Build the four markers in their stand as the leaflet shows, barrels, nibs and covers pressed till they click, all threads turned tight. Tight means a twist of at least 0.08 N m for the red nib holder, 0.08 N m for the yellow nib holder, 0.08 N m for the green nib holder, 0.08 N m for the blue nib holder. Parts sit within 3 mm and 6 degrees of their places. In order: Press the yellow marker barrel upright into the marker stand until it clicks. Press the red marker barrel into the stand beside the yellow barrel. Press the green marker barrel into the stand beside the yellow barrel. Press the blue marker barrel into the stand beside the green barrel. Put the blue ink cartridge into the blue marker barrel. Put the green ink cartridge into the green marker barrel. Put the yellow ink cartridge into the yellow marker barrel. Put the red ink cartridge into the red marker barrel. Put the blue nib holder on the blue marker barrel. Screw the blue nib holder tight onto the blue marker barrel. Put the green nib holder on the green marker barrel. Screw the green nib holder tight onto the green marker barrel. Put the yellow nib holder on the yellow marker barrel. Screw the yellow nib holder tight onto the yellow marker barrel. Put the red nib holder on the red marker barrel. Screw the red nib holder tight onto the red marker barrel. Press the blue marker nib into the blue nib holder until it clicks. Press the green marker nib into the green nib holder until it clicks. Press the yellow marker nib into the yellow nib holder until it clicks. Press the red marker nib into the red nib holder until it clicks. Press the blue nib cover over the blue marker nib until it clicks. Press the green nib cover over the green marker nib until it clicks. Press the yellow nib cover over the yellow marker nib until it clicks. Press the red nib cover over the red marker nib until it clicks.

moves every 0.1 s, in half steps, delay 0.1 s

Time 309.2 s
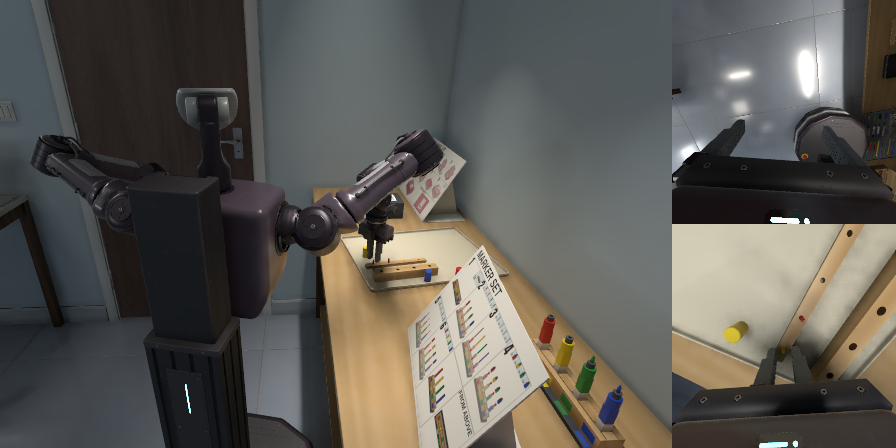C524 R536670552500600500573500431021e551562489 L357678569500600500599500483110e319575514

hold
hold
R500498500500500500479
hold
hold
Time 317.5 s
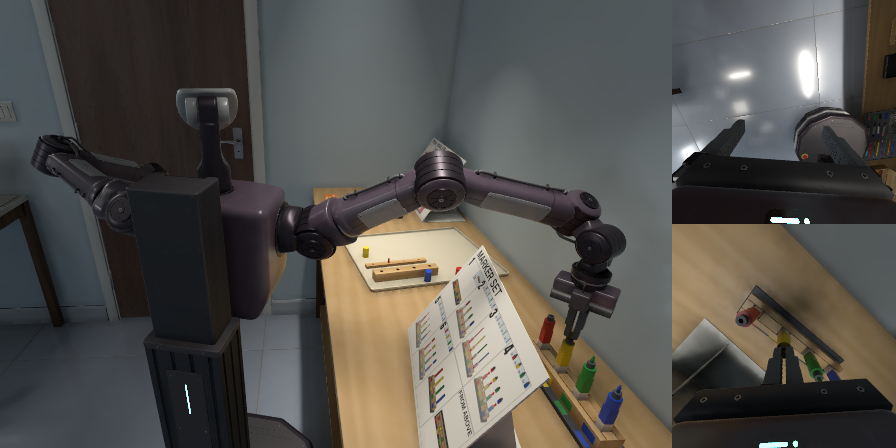C524 R629642427500600500575500434005e551560436 L357678569500600500599500483110e320575514

R499500498
hold
hold
hold
R499498498
hold
hold
hold
R499498498500500500513
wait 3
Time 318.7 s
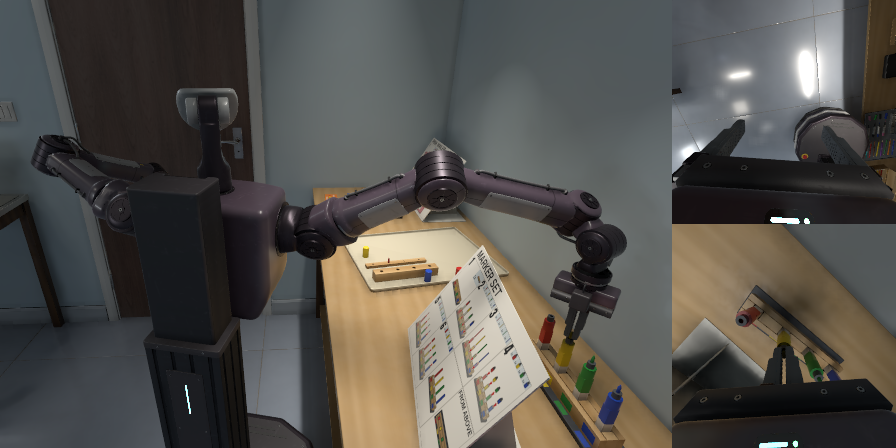C524 R629642427500600500575500434005e551560437 L357678569500600500599500483110e320575514

hold
hold
hold
R496492498
R496482501
R496470511
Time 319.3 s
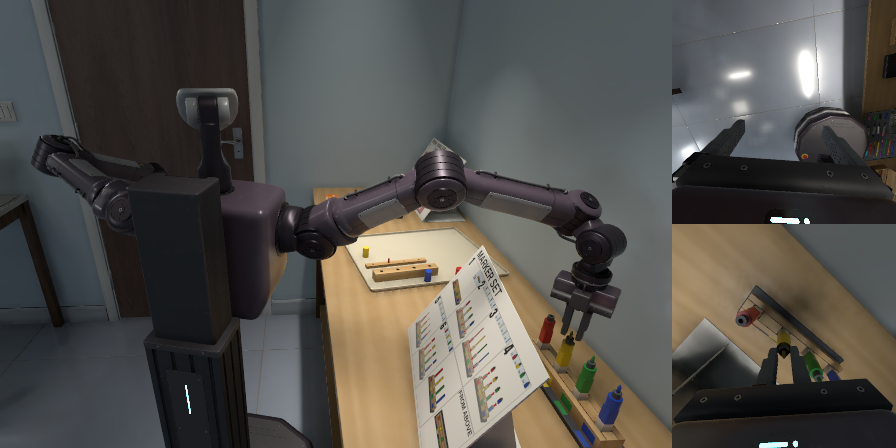C524 R629641427500600500575500434018e550559437 L357678569500600500599500483110e320575514

R492462525
R487474553
R485492578500500500503
R486504594
R484510601
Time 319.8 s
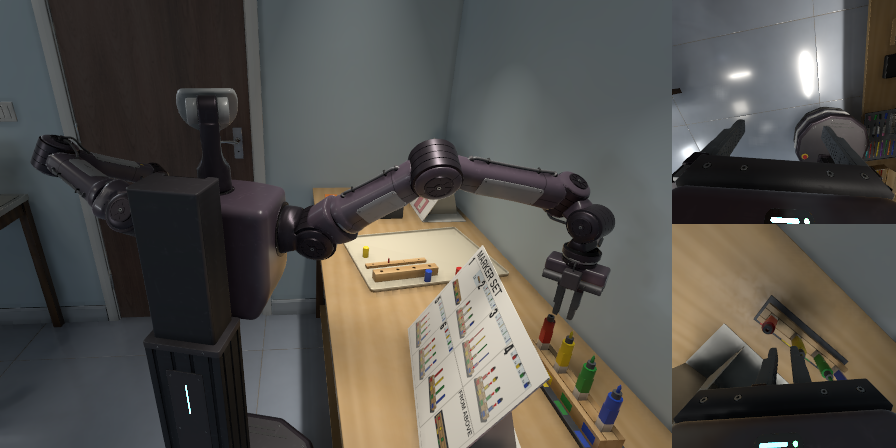C524 R627635441500600500575500434018e548555441 L357678569500600500599500483110e320575514

R482512602
R481510601500502500500
R478510600
R474512602
R465512598
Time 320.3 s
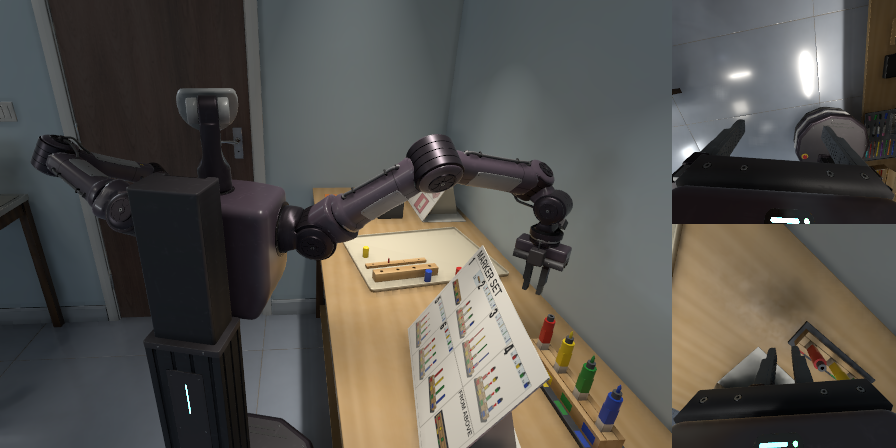C524 R623638467500600499574499433021e550555445 L357678569500600500599500483110e320575514

R460512595503500500500e510510512
R455512592e511512509
R446512588
R440512583500502500500
R436510582
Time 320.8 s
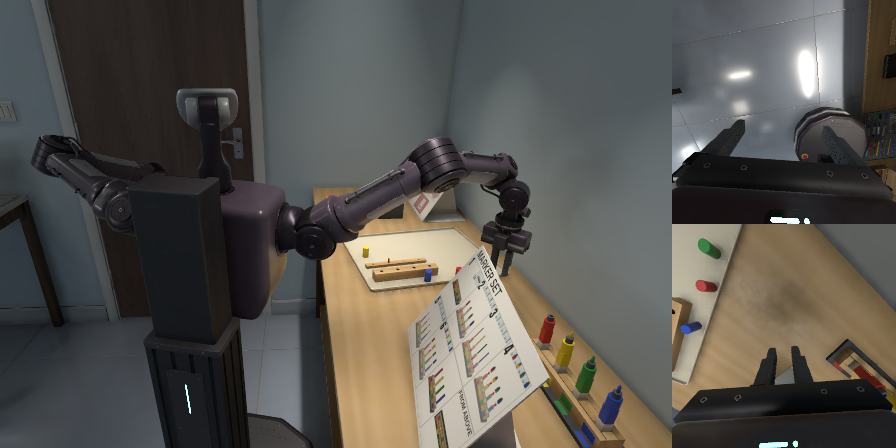C524 R610643496500600500574500433021e552557449 L357678569500600500599500483110e320575514

R429512577
R425512572
R424512571
R422512569
R422512569501502502500
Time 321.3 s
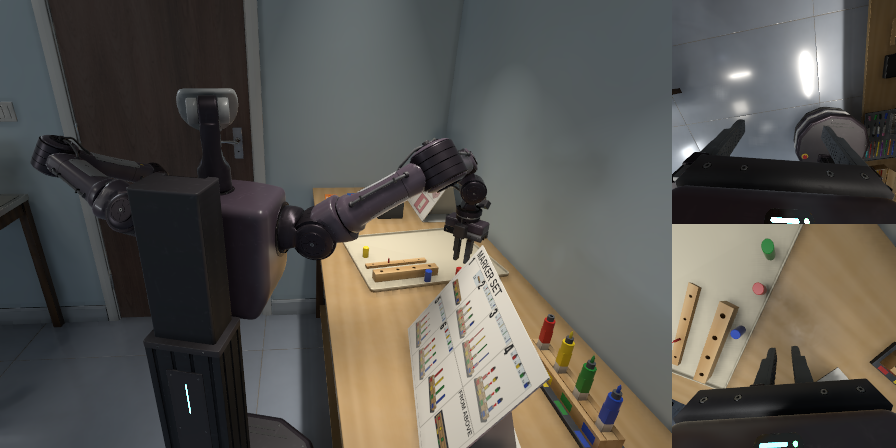C524 R591646517501600499574499432021e554558455 L357678569500600500599500483110e320575514

R422512569
R422512569
R422512569
R424512568
R421512568
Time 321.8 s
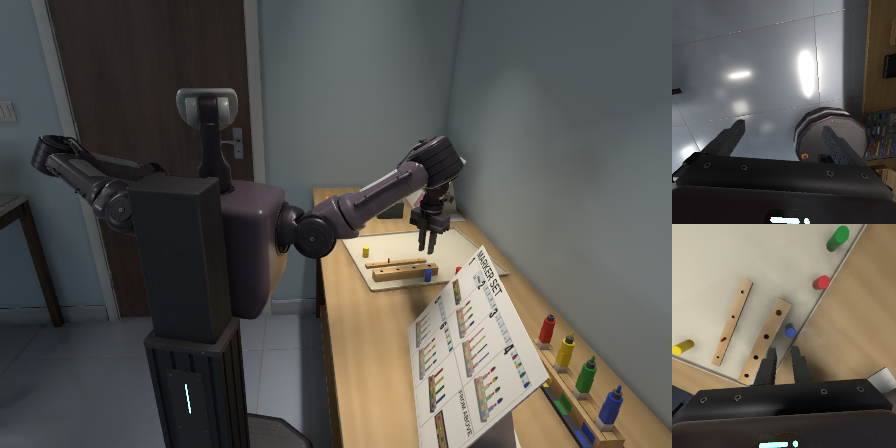C524 R572650535500600500573500432021e555559465 L357678569500600500599500483110e320575514

R424512568
R428512564
R442518552
R457522536
R477526520
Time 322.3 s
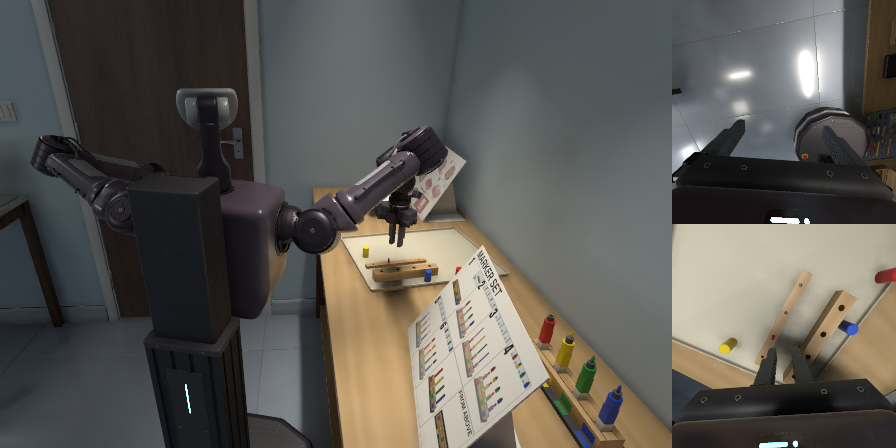C524 R552654553500600499573499432021e551558482 L357678569500600500599500483110e319575514

R494526505
R502522499502502499500
R500516497
R500510497
R500504497
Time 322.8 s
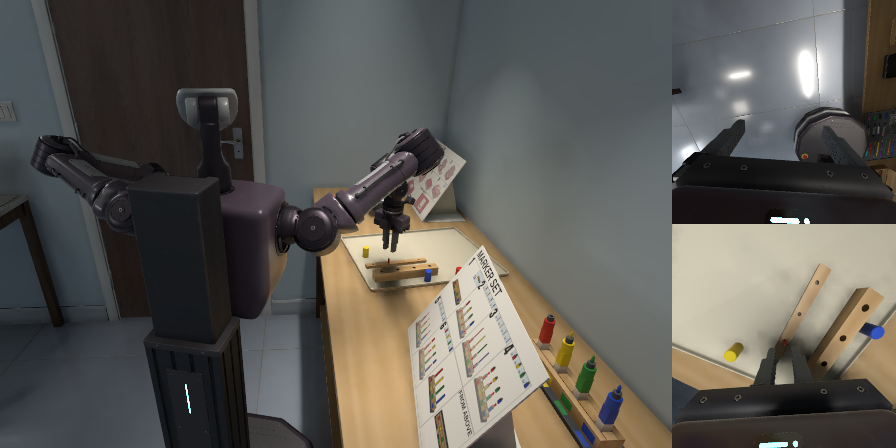C524 R549661556501600500573500431021e551560486 L357678569500600500599500483110e319575514

R500502497
hold
hold
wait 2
R502498499
R503498497
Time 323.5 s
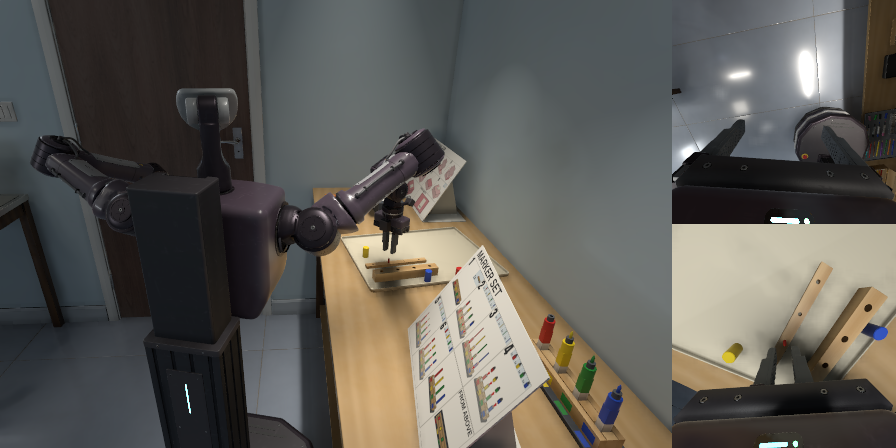C524 R549662556501600500573500431021e551560486 L357678569500600500599500483110e319575514

R503500497
hold
hold
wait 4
R499514498500500503500
R499530498
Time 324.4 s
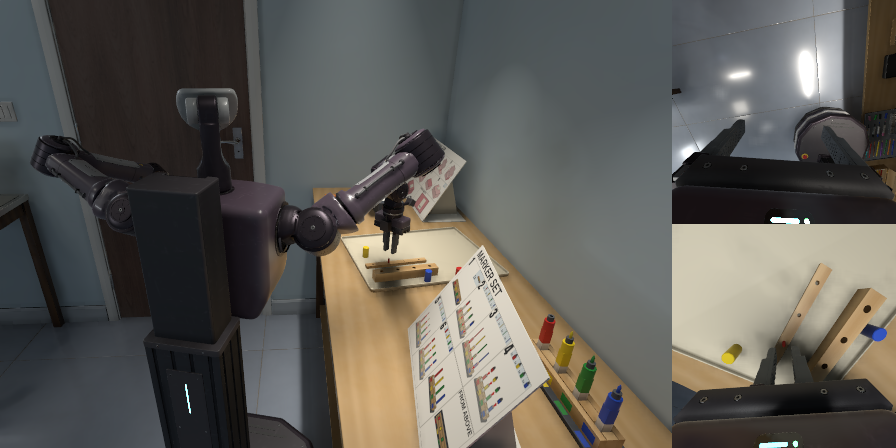C524 R550662556501600500573500431021e551560486 L357678569500600500599500483110e319575514

R500536497
R500532497
R500522497
R500512497
hold
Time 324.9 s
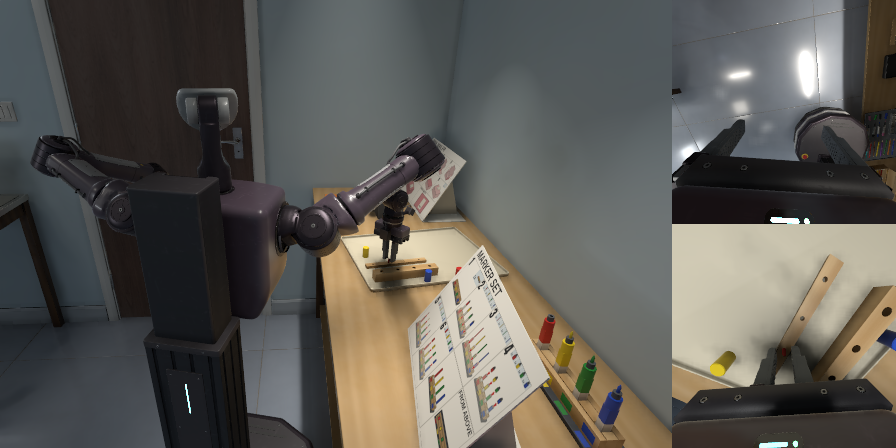C524 R550670556499600500573500431021e552564489 L357678569500600500599500483110e319575514

R499500498
R500498500500500500479
hold
hold
hold
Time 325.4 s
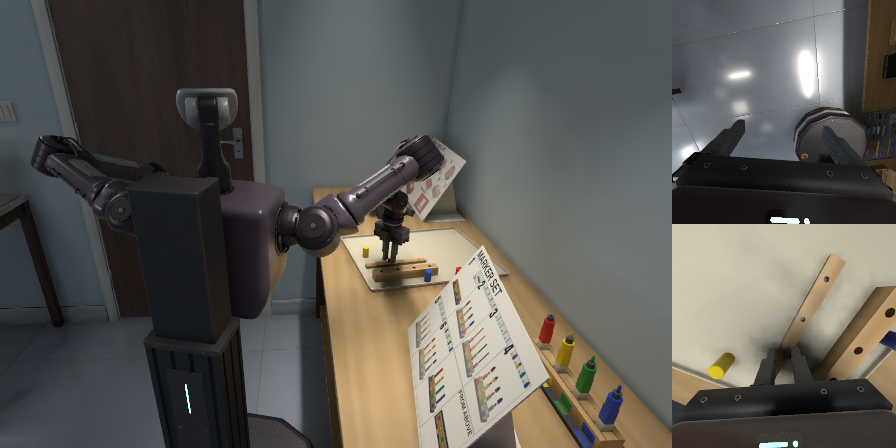C524 R550671556499600500573500431020e552564489 L357678569500600500599500483110e319575514

hold
hold
R500498497
R500490497
R500478497
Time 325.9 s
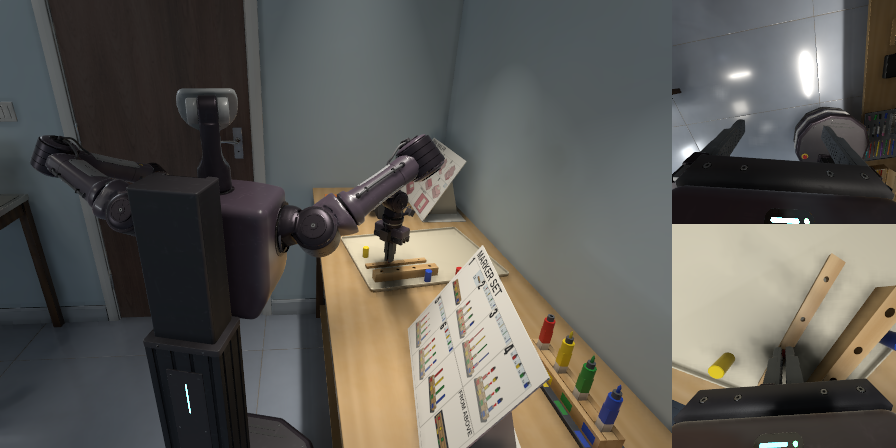C524 R550670556499600500573500431005e552564489 L357678569500600500599500483110e319575514

R505462493
R514452485
R532450467
R551454451
R567460440500498500500
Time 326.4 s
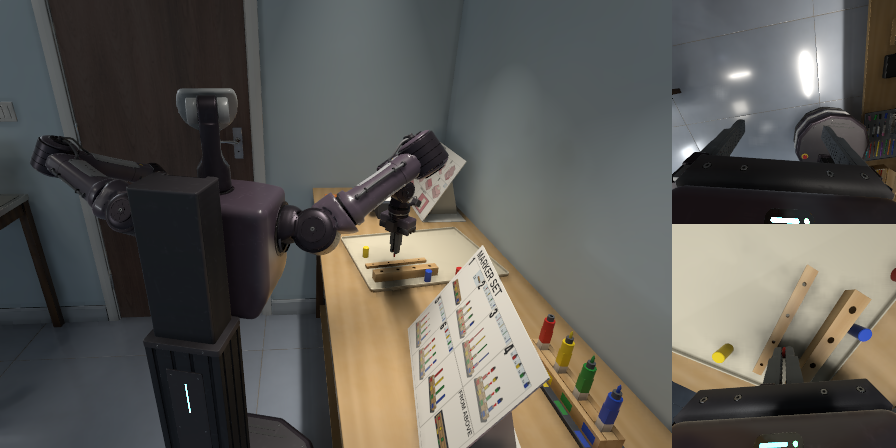C524 R556658550499600500573501431005e553560479 L357678569500600500599500483110e319575514

R575464433
R576464429
R576464429
R575464431
R575464431e489482465
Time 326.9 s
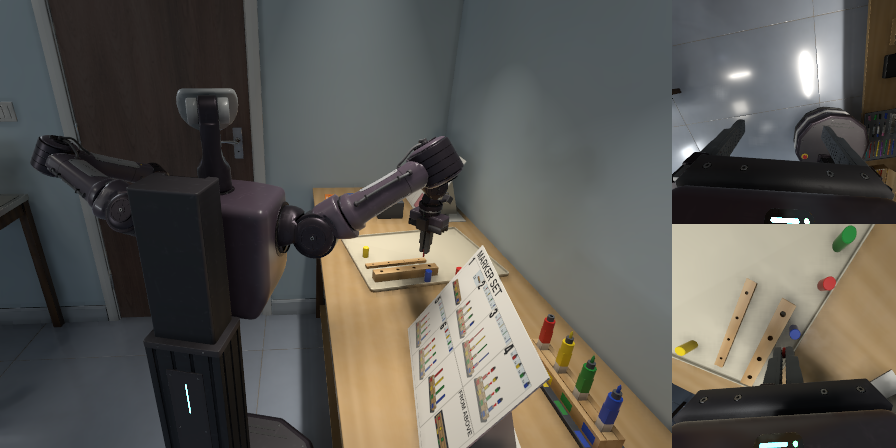C524 R577649531499600500573501432005e555559461 L357678569500600500599500483110e319575514

R578462431e479472473
R578460431e480474480
R575462431499498498500
R575464431
R575464431
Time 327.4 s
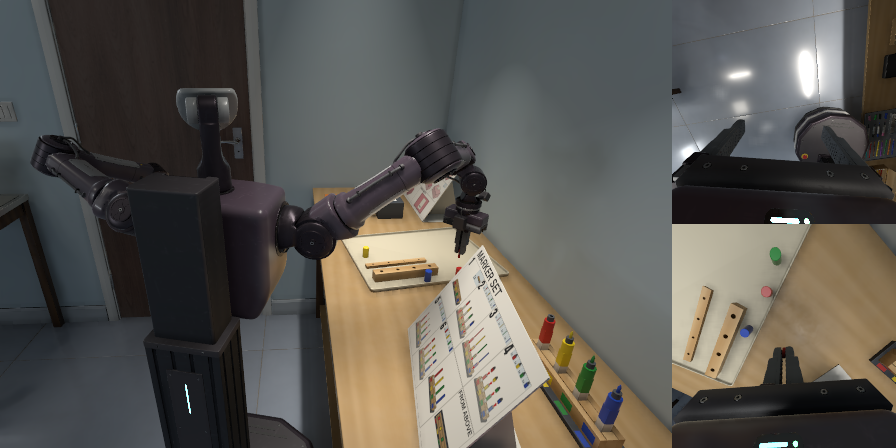C524 R598639512499600500574501433005e550553455 L357678569500600500599500483110e320575514

R574464429
R571466423
R566470420
R559474415500498500500
R554478409
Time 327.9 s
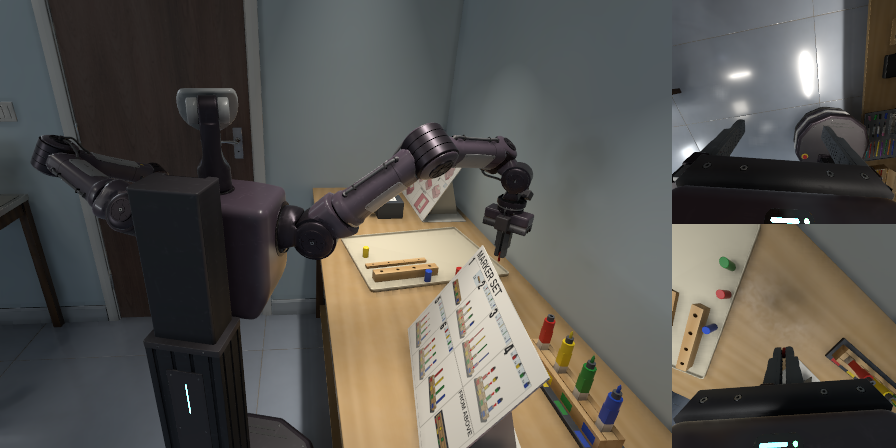C524 R616631493499600500574501433005e549551455 L357678569500600500599500483110e320575514

R546482403
R535488399
R524494395
R515498392e500508466
R510502394e501510465
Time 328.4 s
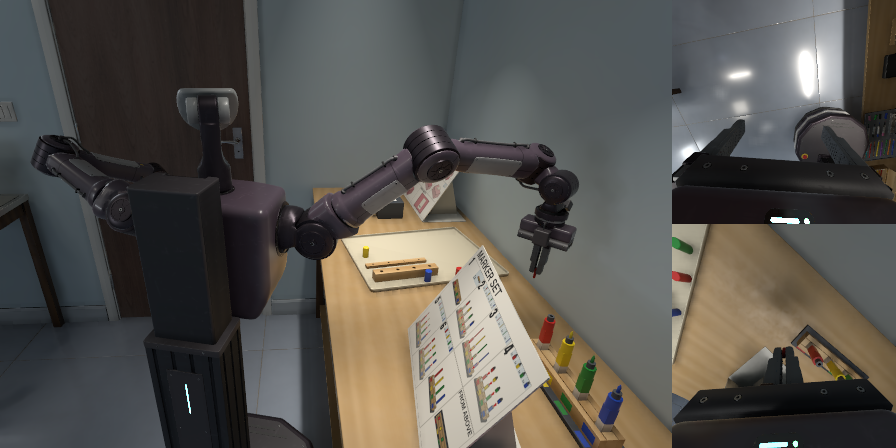C524 R627628463499600500574501433005e549552450 L357678569500600500599500483110e320575514

R508506401499498498500e501510470
R506514424
R503522448
R501526473
R499526490
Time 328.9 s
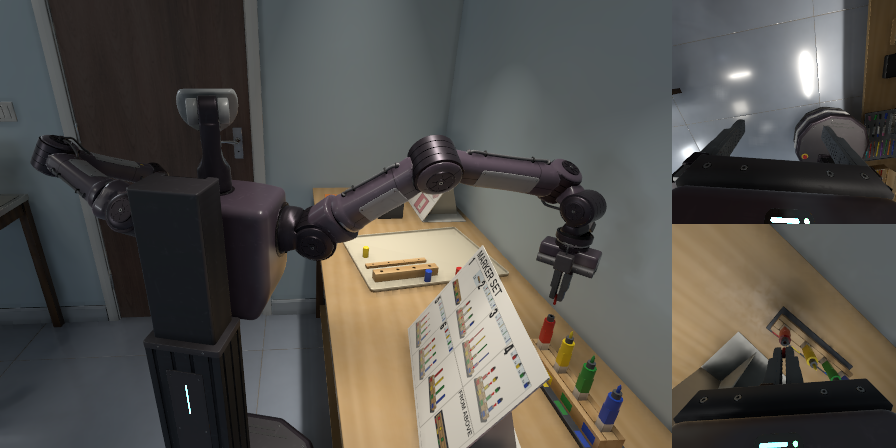C524 R628633445500600500575500434005e550556443 L357678569500600500599500483110e320575514

R497520497
R497514500
R497508500
R499504498
R497502497
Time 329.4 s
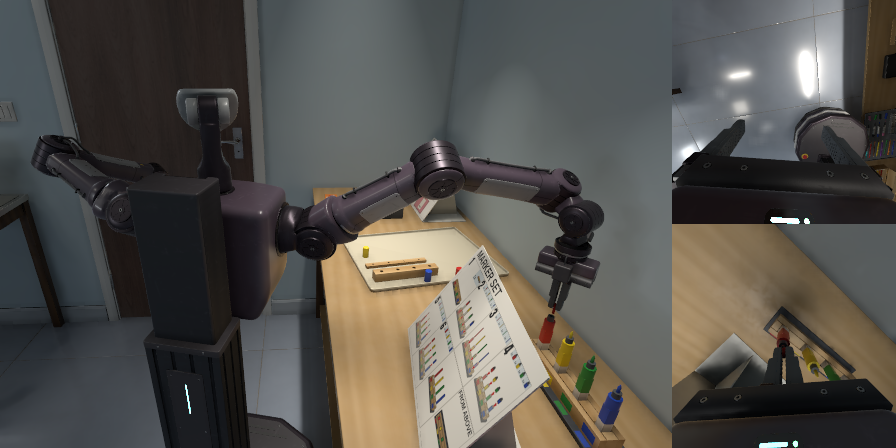C524 R628637445500600500575500434005e550557442 L357678569500600500599500483110e320575514

hold
hold
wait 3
R496496501
hold
hold
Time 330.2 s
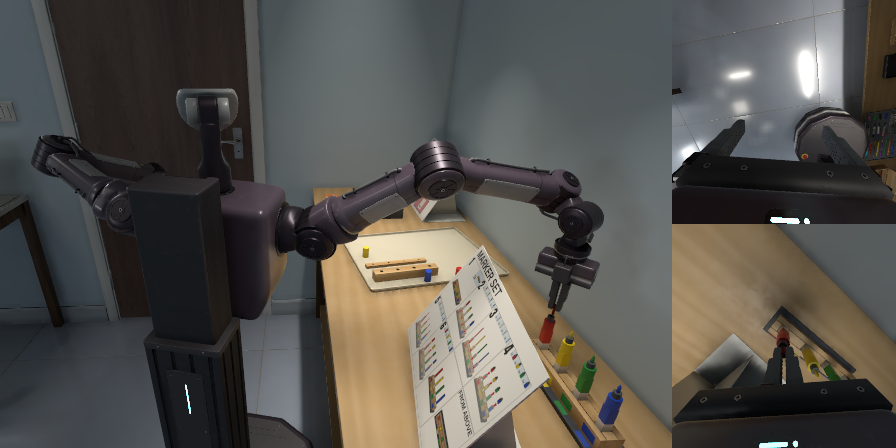C524 R628637445500600500575500434005e550557441 L357678569500600500599500483110e320575514

R497498497
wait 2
R499500498
R497504500
R497506500
R497506497
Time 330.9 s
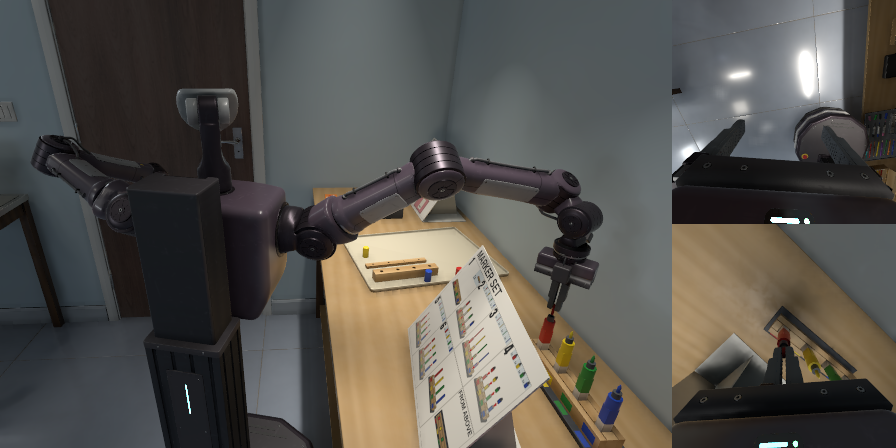C524 R628637445500600500575500434005e550557441 L357678569500600500599500483110e320575514

R497508497
R499510498
R499510498
R497510500
R497510500
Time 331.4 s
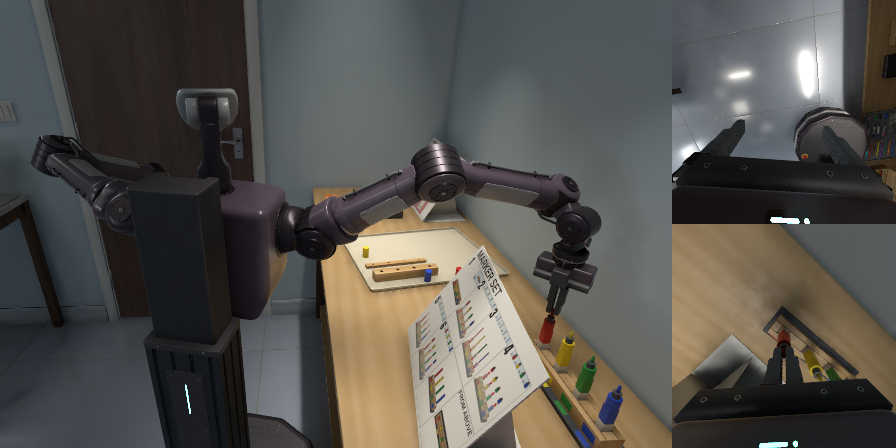C524 R628640445500600500575500434005e551558440 L357678569500600500599500483110e320575514

R497508497
R497512497
R499516498
R499520498
R499524498
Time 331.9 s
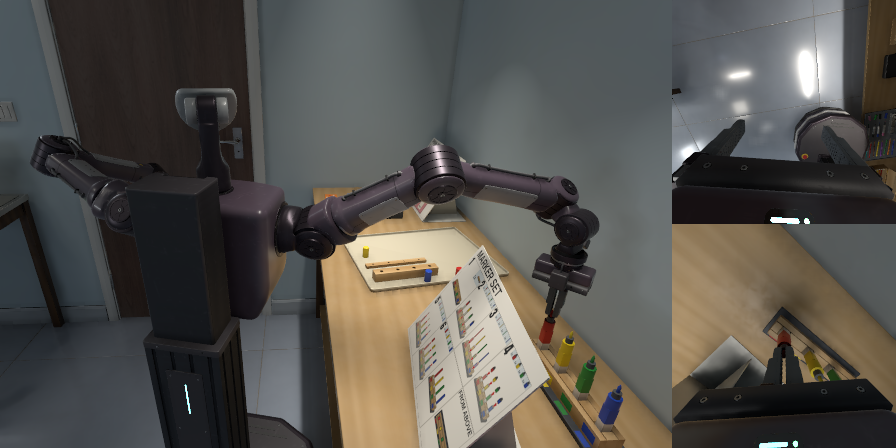C524 R628642445501600500575499434005e551559439 L357678569500600500599500483110e320575514

R502502499500500500500
R500502497
R500502497501500502500
hold
hold
